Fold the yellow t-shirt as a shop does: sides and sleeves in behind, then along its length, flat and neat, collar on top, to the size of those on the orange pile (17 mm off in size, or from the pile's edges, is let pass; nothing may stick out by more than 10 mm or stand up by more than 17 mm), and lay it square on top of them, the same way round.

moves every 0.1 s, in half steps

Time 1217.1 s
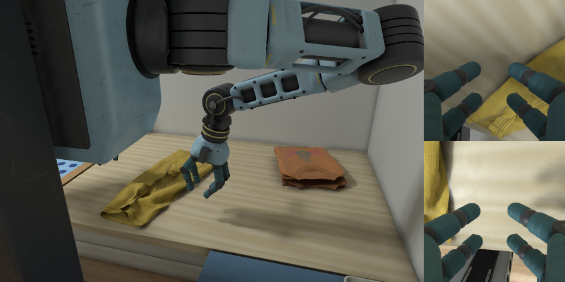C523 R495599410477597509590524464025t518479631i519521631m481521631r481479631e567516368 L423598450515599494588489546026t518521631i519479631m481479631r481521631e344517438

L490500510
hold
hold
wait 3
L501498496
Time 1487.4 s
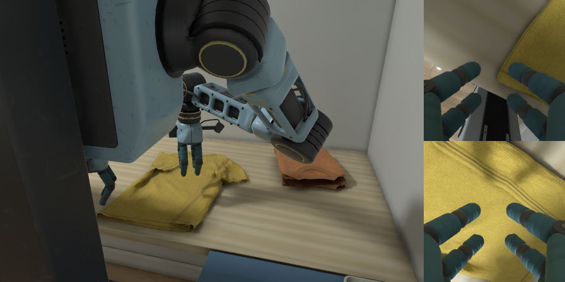C523 R484600437496600499524499403025t519479631i519520631m481520631r481480631e544558388 L427607411495600499598505520026t518521631i519479631m481479631r481521631e359540435

R478498563503464497500 L510500504500522497500
R475500569501464499500 L510500504500522497500
R471500570503464497500 L508500503500522497500e506490511
R470502572504466499500 L508500503500522497500
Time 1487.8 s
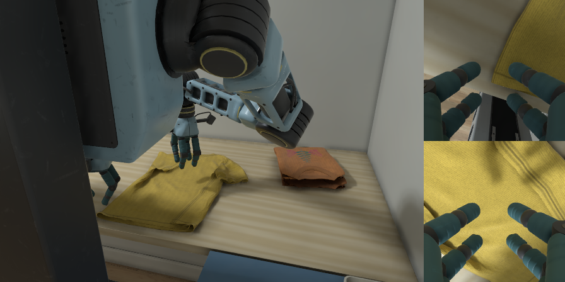C523 R480600449498600498544499410026t519479631i519521631m481521631r481479631e538554397 L429607412497600500600503507026t518521631i519479631m481479631r481521631e360539436

R470502572504468499500 L508500503500522497500
R470504569503468500500 L508502503500520497500
R471504565503470500500 L508502503501520499500
R473506558503472500500 L507502501501518499500
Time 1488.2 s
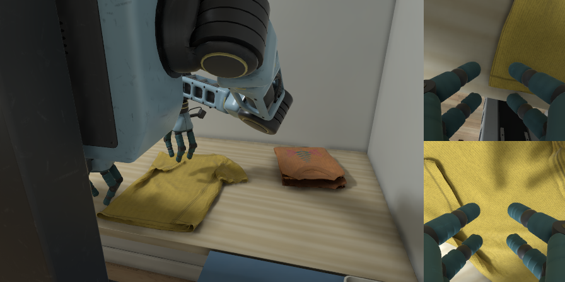C523 R475601461499600498560499420026t519479631i519521631m481521631r481479631e529550406 L430608413498600500600502494026t518521631i519479631m481479631r481521631e361538438

R474506551503474500500 L507502501500516497500
R477506545503476500500 L507502501500514497500
R480506539503478500500 L507502501499514499500
R483508534503480500500 L504502501500514500500
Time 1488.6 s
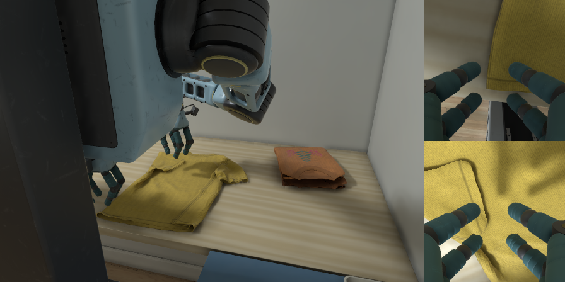C523 R471602469500600499571499430026t519479631i519521631m481521631r481479631e522546411 L431608414499600500599501485026t518521631i519479631m481479631r481521631e362538438

R486510528503482500500 L504502501500512500500
R487516524503484500500 L503502500501510499500
R488522520503486500500 L504500499501508499500
R489526517503486500500 L504500499500508500500
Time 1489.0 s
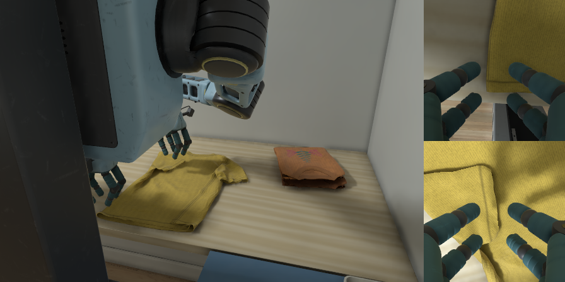C523 R469605474500600499578500437026t519479631i519521631m481521631r481479631e516544413 L432609414500600501598501479026t518521631i519479631m481479631r481521631e362537439

R491526514501488499500 L504500499500508500500
R496518510500492500500
hold
hold
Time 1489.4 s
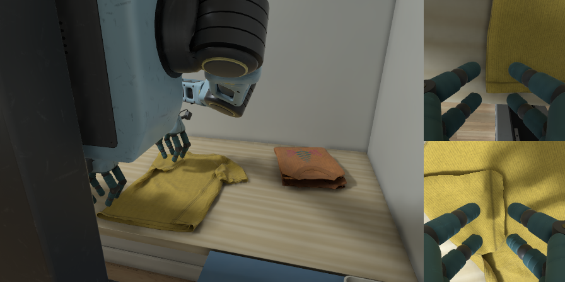C523 R467608476500600499580499441026t519479631i519521631m481521631r481479631e511543414 L432609414500600500597501477026t518521631i519479631m481479631r481521631e363537439

hold
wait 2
R503500497 L501500499
R504500496 L503500497
L503500497
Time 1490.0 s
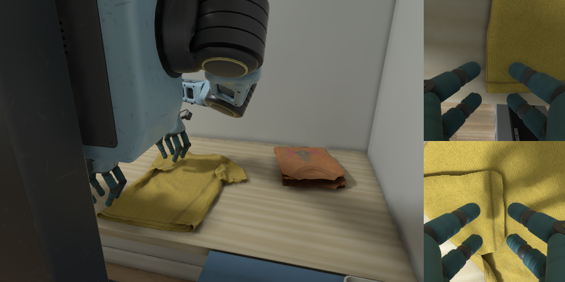C523 R468608476500600499580500441026t519479631i519521631m481521631r481479631e512543414 L432609414500600500597500477026t518521631i519479631m481479631r481521631e363537439

hold
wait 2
R501500496 L501502499
R501504496 L500506500
R504508496 L499510499
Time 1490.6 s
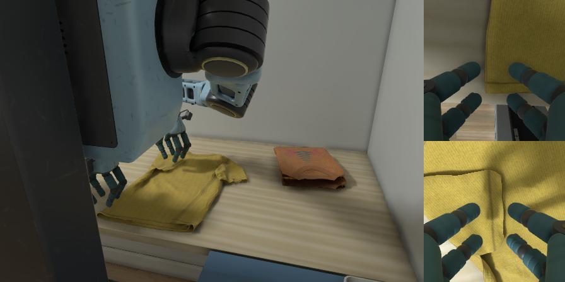C523 R468609476500600499580500441026t519479631i519521631m481521631r481479631e512543414 L432609414500600500597501477026t518521631i519479631m481479631r481521631e363538439

R504512496 L499512499
R504514496 L499516499
R503516494 L499518501
R503518494 L500520500
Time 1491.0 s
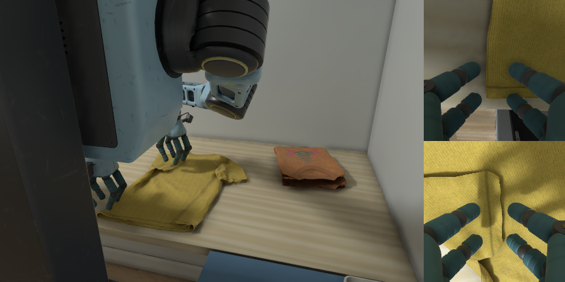C523 R468611475500600499580500441026t519479631i519521631m481521631r481479631e512544413 L432612415499600500597501477026t518521631i519479631m481479631r481521631e363538439

R501518496 L501520499
R501516496 L500520497
R501514499 L500516497
R501512499 L500512497
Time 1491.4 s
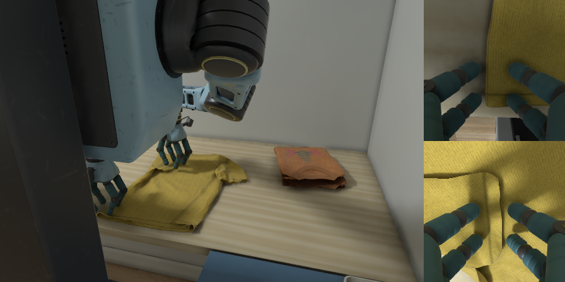C523 R468614475500600499580500441026t519479631i519521631m481521631r481479631e511545413 L432616415500600500597501477026t518521631i519479631m481479631r481521631e363540438

R500508497t500505500i500495500m500495500r500504500 L501510499t500495500i500505500m500505500r500495500
R499504499 L504506499
R497502500t500506500i500495500m500495500r500504500 L506504497t500495500i500505500m500506500r500495500
R496500501t500506500i500495500m500494500r500504500 L506504497t500495500i500505500m500505500r500495500
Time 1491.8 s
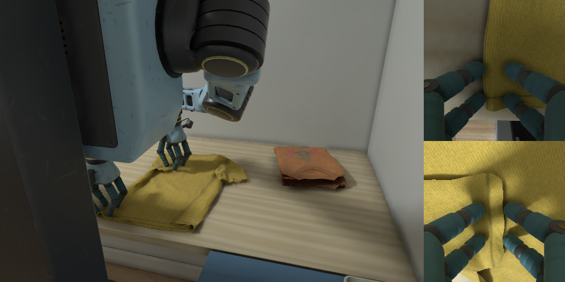C523 R468616475500600499580500441017t519484631i519516631m481516631r481483631e510545413 L433616415500600500597500477017t518517631i519483631m481483631r481517631e363540438

R496500501t500506500i500495500m500494500r500504500 L506502497t500496500i500505500m500505500r500496500
R496500501t500506500i500495500m500494500r500504501 L506502497t500496500i500505500m500505500r500496500
R496500501t500506500i500495500m500494500r500504501 L507502496t500496500i500505500m500506500r500496500
R494498503t500506500i500495500m500494500r500505500 L507502496t500496500i500505500m500506500r500496500
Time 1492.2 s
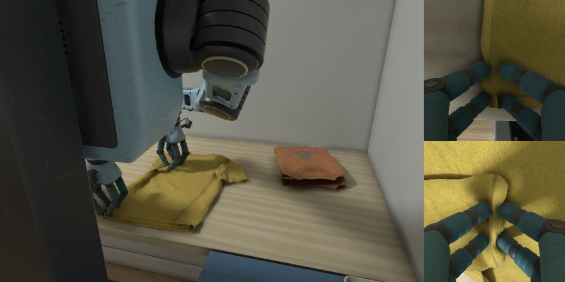C523 R467616476500600499580500441005t519490632i519511631m481510631r481487631e508544413 L434616414500600500597500477007t518512631i519489631m481489631r481513631e365541438

Rt500506500i500495500m500494500r500506500 L507502496t500496500i500505500m500506499r500496500
R497500503t500506500i500494500m500494500r500506500 L506502497t500496500i500505500m500506500r500496501
R497500500t500507499i500493499m500494499r500506500 Lt500496501i500505500m500505500
R497500500t500502499i500497499m500493499r500507500 L503502497t500495500i500506499m500506499r500496500
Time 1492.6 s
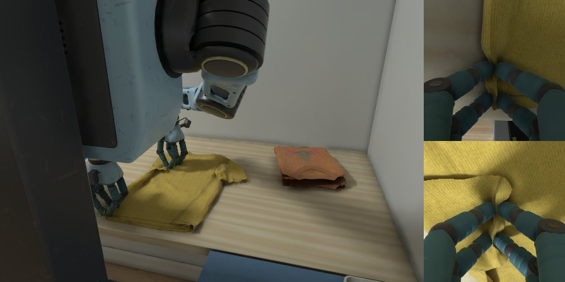C523 R466615477500600500581500441000t518494633i519511633m481507633r481491632e507544414 L435616414500600501597500476000t518508631i519491632m481492632r481509631e366541439

Rt500502498i500496498m500496498r500508499 L503504497t500494500i500503499r500495500
Rt500510495i500485493m500486493r500513494 Lt500499499m500503498r500494499
Rt500522488i500469482m500469480r500528481 Lt500497499i500505498m500505498r500497499
Rt500531479i500457467m500457465r500540466 Lt500486493i500523489m500523488r500481490
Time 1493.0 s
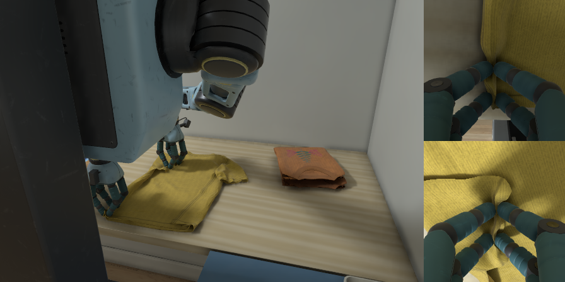C523 R466616477500600500580500441000t518494632i519510632m481507633r481492633e506543414 L435616414500600501597500476000t518507632i519491632m481492633r481508632e366541439

Rt500533476i500454462m500455460r500543462 Lt500475485i500536475m500537474r500467477
R503496497 L500500497t500469477i500545462m500545461r500458464
R503492497 L500496497
R503486497 L501490499t500469478
R504480496 L506482497
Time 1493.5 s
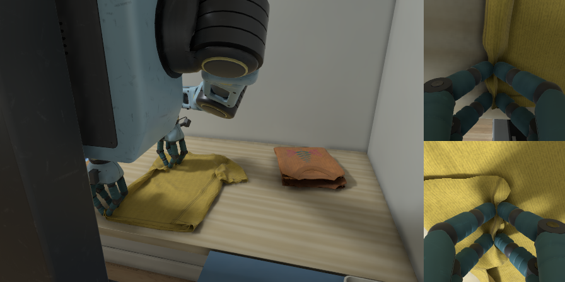C523 R466615477500600499580500441000t518494632i519510632m481507633r481492632e507544414 L435616414500600500597500477000t518506632i519492632m481492632r481508632e366541439

R504474493 L509476497
R507472493 L511472494
R510470490 L514472494
R510472490 L516474493
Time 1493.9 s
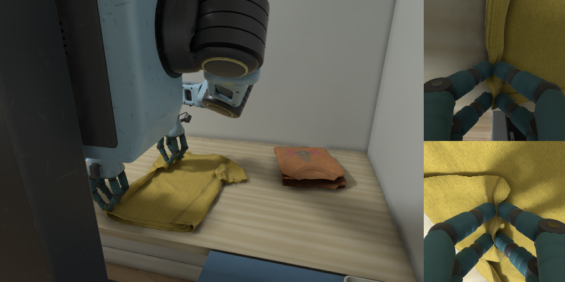C523 R467610476500600500580500441000t518494632i519510632m481507633r481492632e511543414 L436611414500600500597500477000t518506632i519492632m481492632r481508632e367541440

R509480492e513506496 L513482496
Re501506496
R503496497
hold
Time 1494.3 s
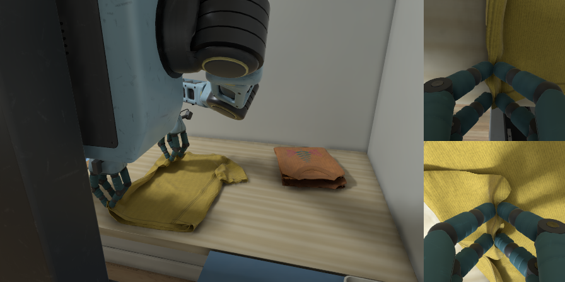C523 R468608475500600500580500441000t518494632i519510632m481507633r481492632e512544413 L438609413500600500597501477000t518506632i519492632m481492632r481508632e369541441

hold
hold
R503494497 L504494496
R504490496 L507490496
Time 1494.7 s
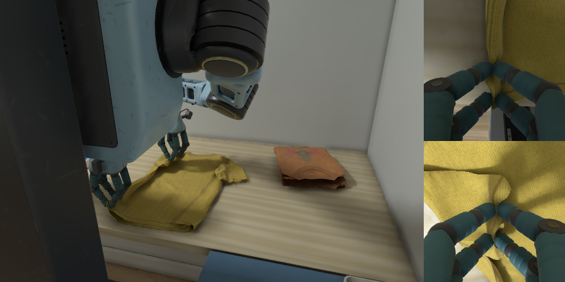C523 R468607475500600499580500441000t518494632i519510632m481507633r481492632e512544413 L438609413500600500597501477000t518506632i519492632m481493632r481508632e369541441

R507486496 L511486494
R509484494 L514486494
R511484494500502500500 L516484493500498500500
R511484494 L518484493
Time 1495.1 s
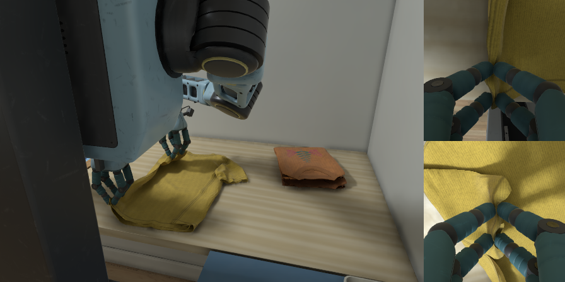C523 R469605475500600500580500440000t518494632i519510632m481507633r481492632e515544413 L440607413500600500597501477000t518506632i519492632m481492632r481508632e371541442

R514484494 L521484493
R517486492500502500500 L524484493
R521488490 L528488492
R526492489500502500500 L533492490500498500500
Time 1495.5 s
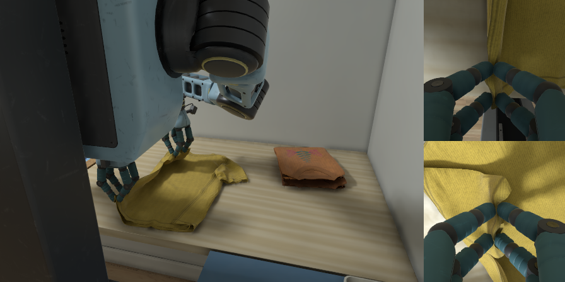C523 R472603474500600500580500439000t518494632i519510632m481507633r481492632e518544413 L444604412500600500597501478000t518506632i519492632m481493632r481508632e375542443

R527496488500502500500 L537496489
R530498485500504500500 L540496489
R531498483 L541498488
R533500485500504500500 L541498488
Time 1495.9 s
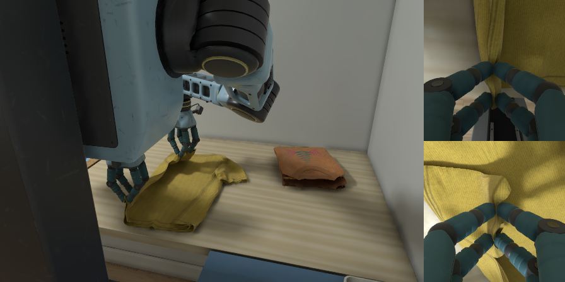C523 R477602472500600500579500438000t518494632i519510632m481507633r481492632e523545411 L450604410499600500598501478000t518506632i519492632m481493632r481508632e383544444

R531506486500504500500 L540504489
R528512486500504500500 L538510490500498497500
R524516488500504500500 L535516490
R523518489500504500500 L533520490
